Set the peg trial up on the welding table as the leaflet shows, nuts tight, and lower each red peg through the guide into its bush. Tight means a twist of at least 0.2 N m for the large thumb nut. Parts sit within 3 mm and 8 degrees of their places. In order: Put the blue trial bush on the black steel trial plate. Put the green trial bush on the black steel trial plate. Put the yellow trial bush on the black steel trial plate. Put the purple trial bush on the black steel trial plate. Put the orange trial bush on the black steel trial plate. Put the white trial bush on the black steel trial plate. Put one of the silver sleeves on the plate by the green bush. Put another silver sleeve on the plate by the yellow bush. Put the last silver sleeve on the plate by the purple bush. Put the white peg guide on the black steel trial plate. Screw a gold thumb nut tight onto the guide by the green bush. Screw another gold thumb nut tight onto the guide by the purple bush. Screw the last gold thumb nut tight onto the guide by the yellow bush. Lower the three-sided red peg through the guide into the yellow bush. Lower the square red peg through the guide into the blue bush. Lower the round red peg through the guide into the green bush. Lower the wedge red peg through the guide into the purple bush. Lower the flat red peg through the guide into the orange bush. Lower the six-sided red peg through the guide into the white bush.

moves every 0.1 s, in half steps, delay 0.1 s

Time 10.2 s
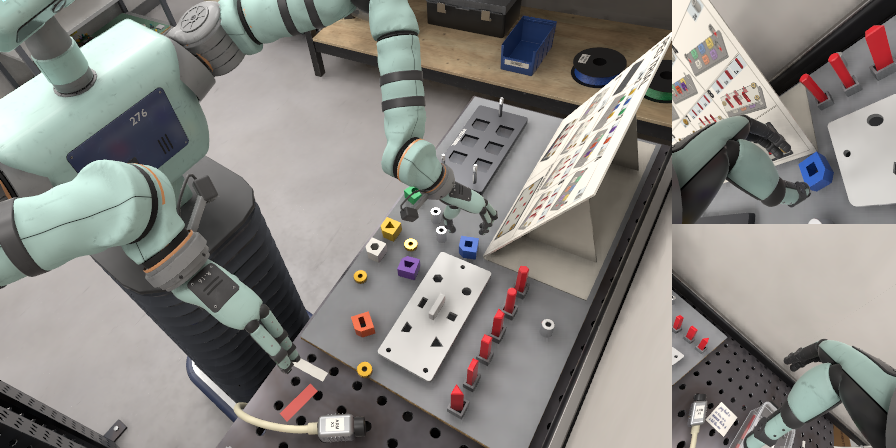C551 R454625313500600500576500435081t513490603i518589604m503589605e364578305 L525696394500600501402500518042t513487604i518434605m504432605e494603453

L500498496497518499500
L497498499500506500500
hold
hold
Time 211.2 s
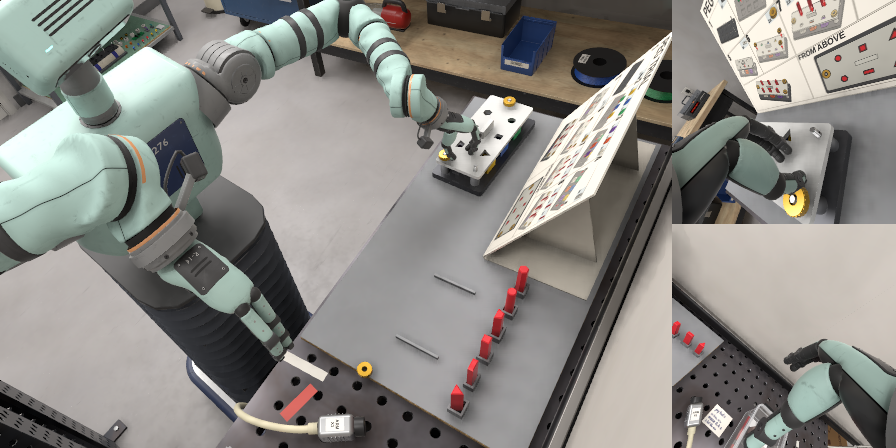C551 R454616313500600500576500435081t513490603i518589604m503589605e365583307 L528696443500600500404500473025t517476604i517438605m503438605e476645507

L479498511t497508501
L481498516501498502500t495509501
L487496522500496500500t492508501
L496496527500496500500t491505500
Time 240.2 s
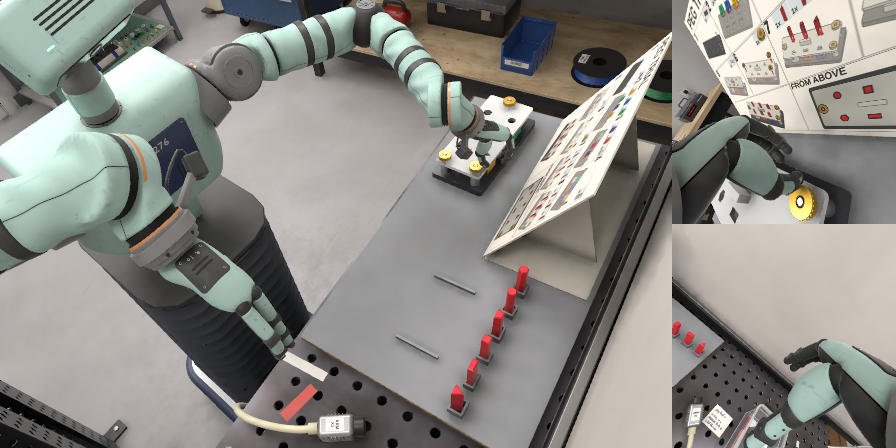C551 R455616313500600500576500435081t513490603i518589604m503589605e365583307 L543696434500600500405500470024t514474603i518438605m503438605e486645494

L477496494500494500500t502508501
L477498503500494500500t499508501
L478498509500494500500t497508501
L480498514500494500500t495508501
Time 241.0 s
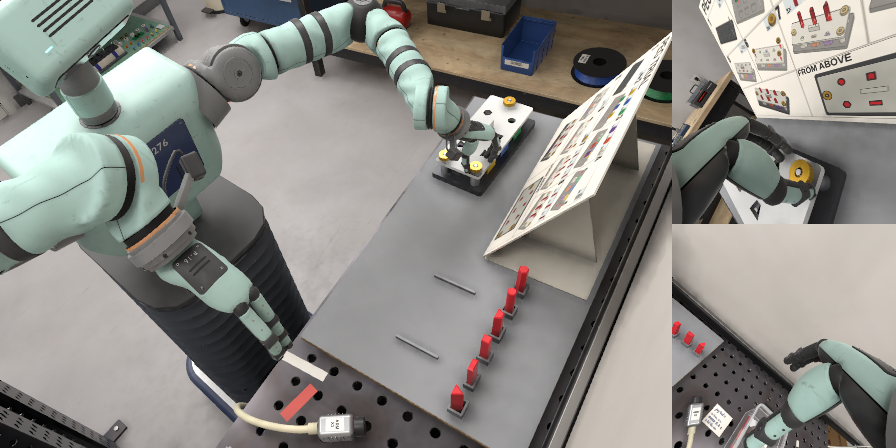C551 R454616313500600500576500435081t513490603i518589604m503589605e365583307 L537696437500600500408500461040t515490605i518438605m503438605e485643496

L517496512502494499500t496494499
L518498504500494500500t499492499
L518498495500494500500t502491500
L516496487500494500500t505491500
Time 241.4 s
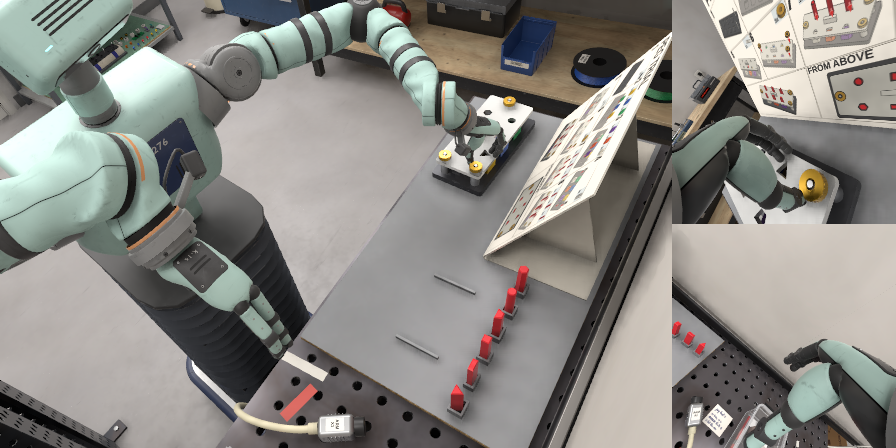C551 R454616313500600500576500435081t513490603i518589604m503589605e365583307 L541696439500600500410500457038t505489604i518438605m503438605e485643496

L509496482500494500500t509492500
L502496477501494497500t511495500
L492496475499494498500t512499501
L485496479500494500500t511505502
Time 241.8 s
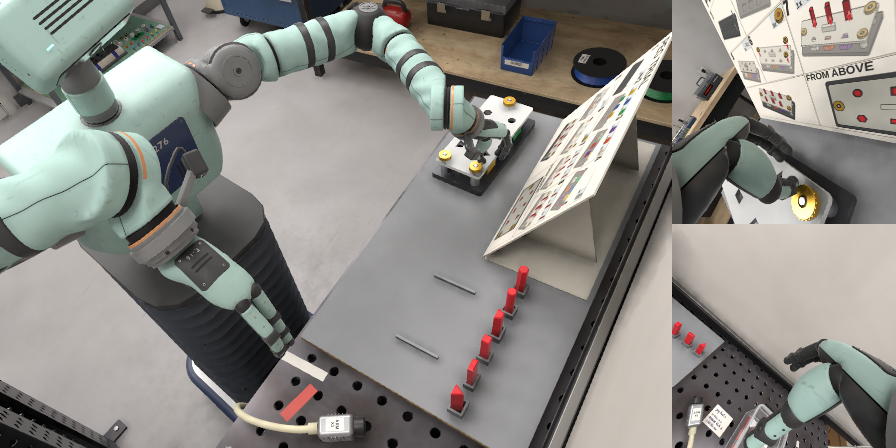C551 R455616313500600500576500435081t513490603i518589604m503589605e365583307 L543696436500600500411500454024t508474602i518438605m503438605e487645492

L477498485500494500500t508509502
L472498494499494498500t504512502
L474498506500494500500t500513502
L478496514500494500500t497510501
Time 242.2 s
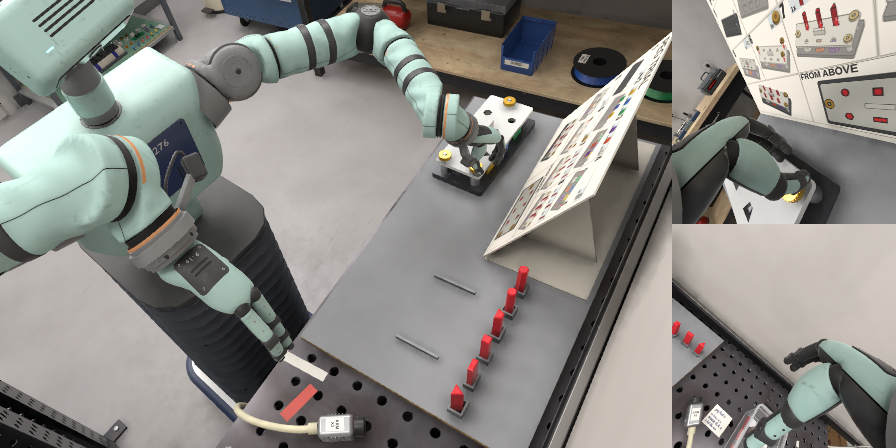C551 R454616312500600500576500435081t513490603i518589604m503589605e365583307 L539696433500600500414500450030t520480604i518438605m503438605e488646490

L485496519500494500500t496507501
L493496522500494500500t495503500
L501498520500494500500t494499500
L507498519500494500500t494496500
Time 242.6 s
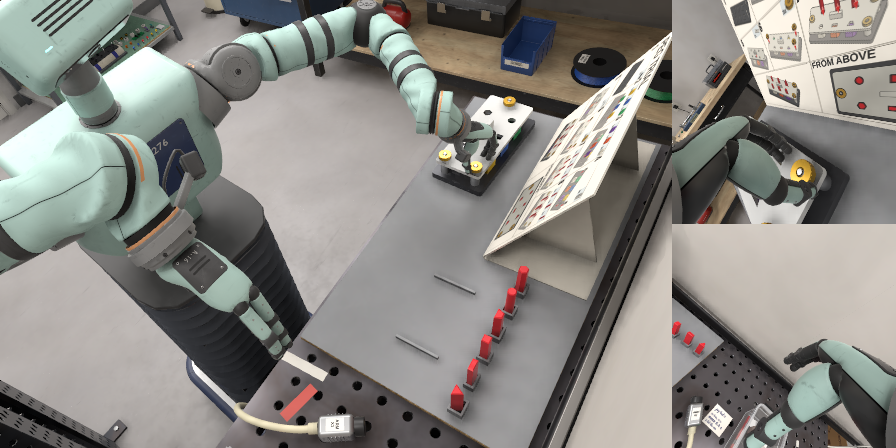C551 R454616313500600500576500435081t513490603i518589604m503589605e365583307 L537696437500600500416500446041t518492605i518438605m503438605e487644493

L514496515500496500500t493492500
L519496511500496500500t496489499
L521496501500494500500t499487499
L521496492500494500500t503486499
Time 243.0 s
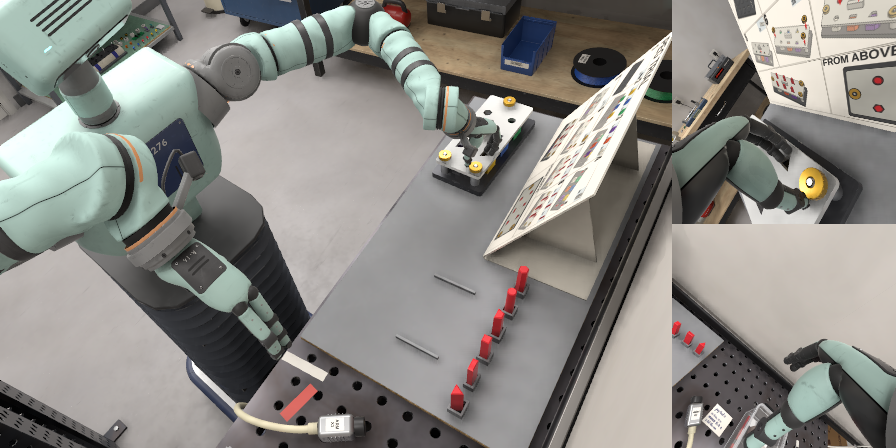C551 R454616313500600500576500435081t513490603i518589604m503589605e365583307 L539697440500600500418500443041t506491604i518438605m503438605e486643494

L514496484500494500500t507489500
L506496477501494497500t511490500
L498496474501492497500t512495501
L488496477499492498500t511502501
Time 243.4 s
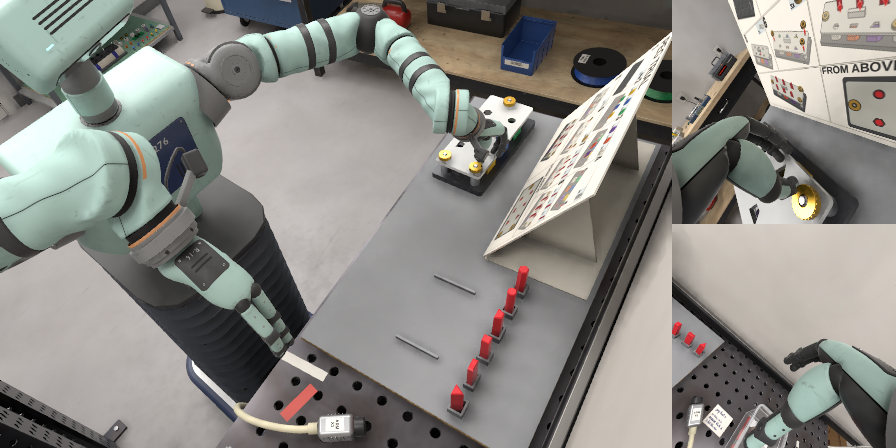C551 R455616313500600500576500435081t513490603i518589604m503589605e365583308 L542697437500600500421500439023t508474602i518438605m503438605e488646490

L480498483t508507502
L475498490500496500500t505510502
L473498500500494500500t501513502
L473498505500494500500t497514502
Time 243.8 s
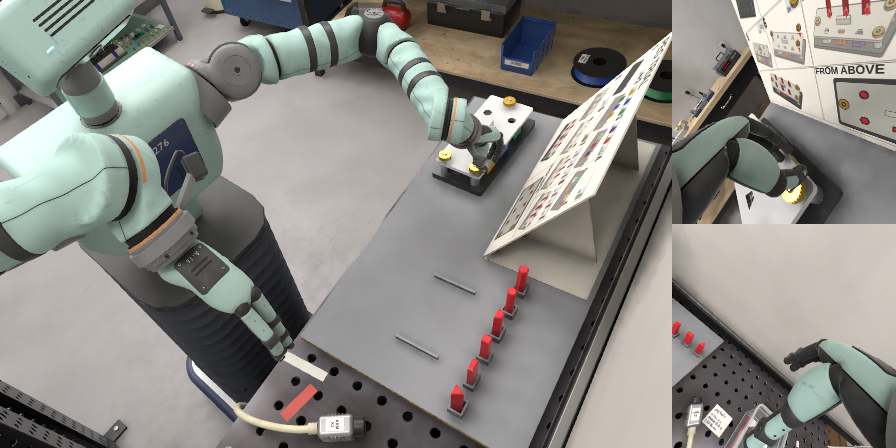C551 R454616313500600500576500435081t513490603i518589604m503589605e365583307 L539696434500600500423501436023t521474603i518438605m503438605e489646487

L476498497t496514502
L478496489t491512501
L487494491t492504500
Lt494497500
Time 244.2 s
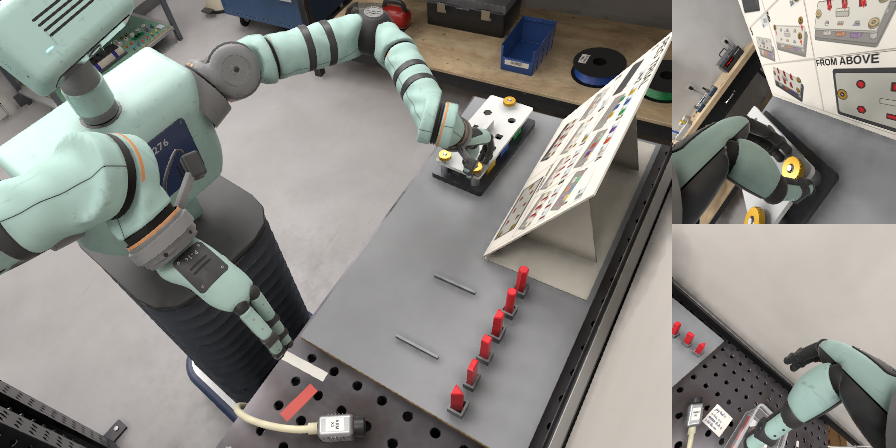C551 R454616313500600500576500435081t513490603i518589604m503589605e365583307 L535696434500600500425501434038t517488605i518438605m503438605e489646487

Lt497495500
L497498499
hold
hold
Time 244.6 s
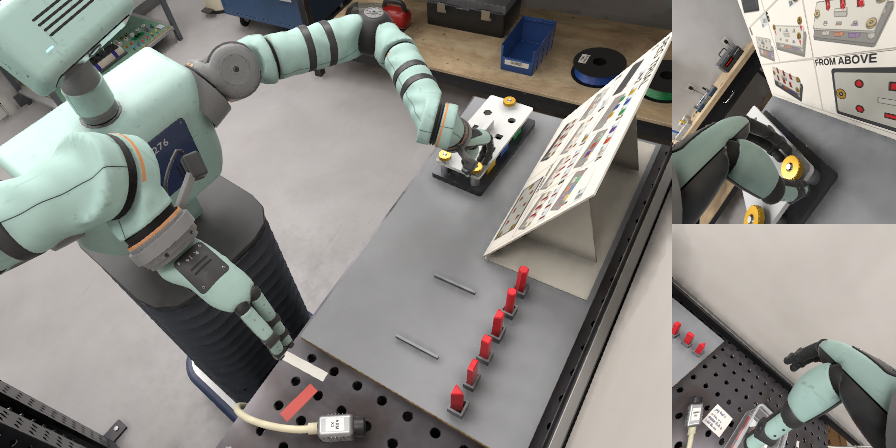C551 R454616313500600500576500435081t513490603i518589604m503589605e365583307 L535697433500600500425500434034t513484605i518438605m503438605e489646487

L495496503t500498499
L493496504t500492499i500504500m500502500
Lt500495500m500505500
Lt500496500i500504500
L498496501500502500500t500497500i500504500m500505500
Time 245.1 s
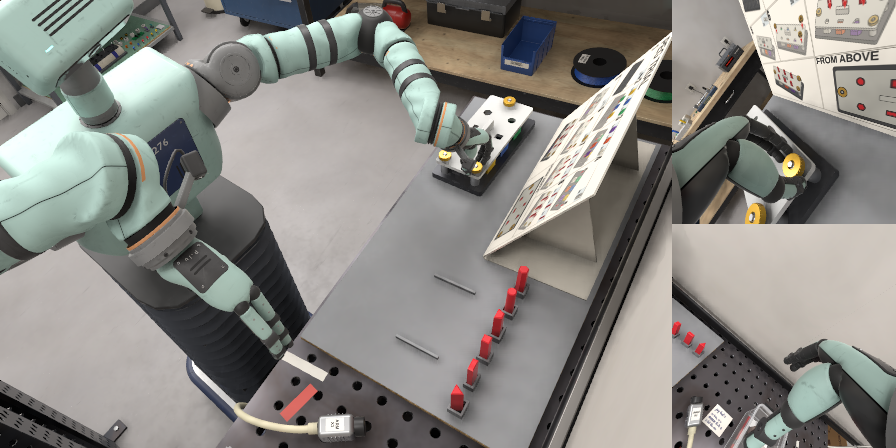C551 R454616313500600500576500435081t513490603i518589604m503589605e365583308 L534697434500600500425500434026t513479604i518441605m503440605e489645488

L497496499500508500500t500497500i500504500m500505500
L497496499500528500500t500501500i499500500m500502500
L498496501500552500500t500492498i499505499m500501499
L496496502498574501500t501485495i499510497m500503498
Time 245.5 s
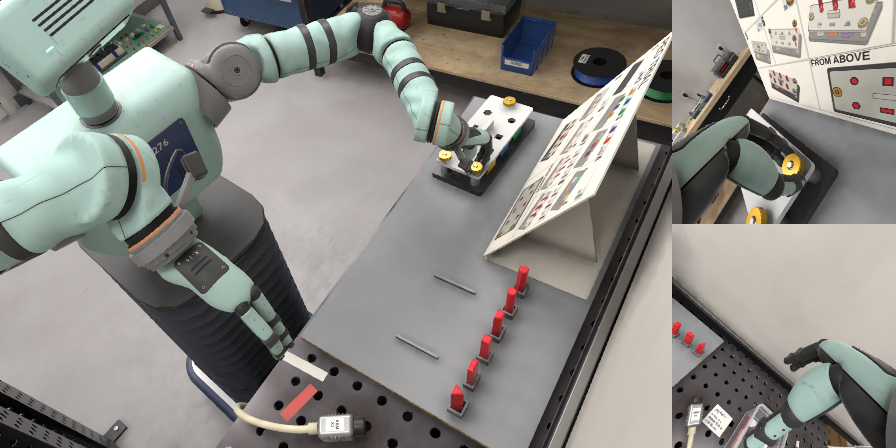C551 R454616313500600500576500435081t513490603i518589604m503589605e365583307 L535697434500600500418500442022t513478605i518442605m503445605e488645490

L496496502498590501500t501480493i500513496m500505498
L498496501499600498500t501479492i500515495m501506498
L498496501499602498500t500478491i500517494
L498496501498600501500t499477491i500518494m501505498
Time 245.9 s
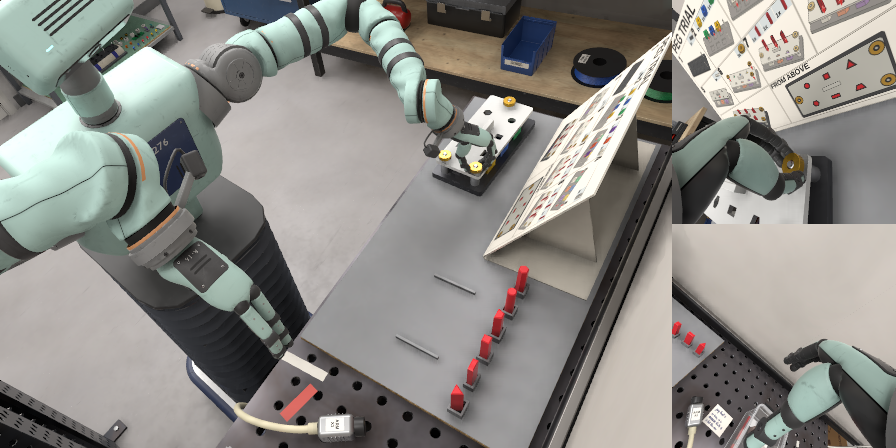C551 R454616313500600500576500435081t513490603i518589604m503589605e365583307 L534697434500600501400500504018t515475604i517443605m503446604e481638502

L499496498499596503500
Re504502500 L499496498498594501500t496478492m500506498e493492508
L500496500497592499500
L500496500499594498500t494480492i498516494m501505498
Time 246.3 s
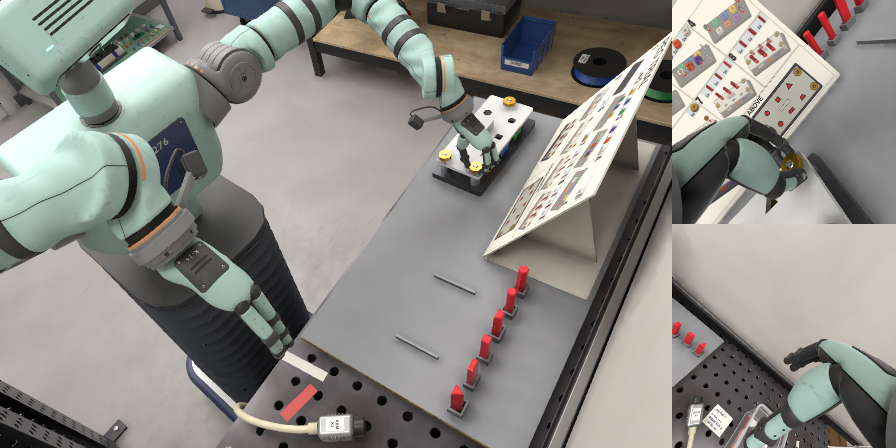C551 R454616313500600500576500435081t513490603i518589604m503589605e365583307 L535697434499600501429499570017t518474603i519444605m503446604e477630507

L503496501500600500500t492482493i498513496
L503496501498602501500t489484494i498512496
L503496501498602501500t487486494i499510496
L504496500500592500500t493487495i499508497m501504498
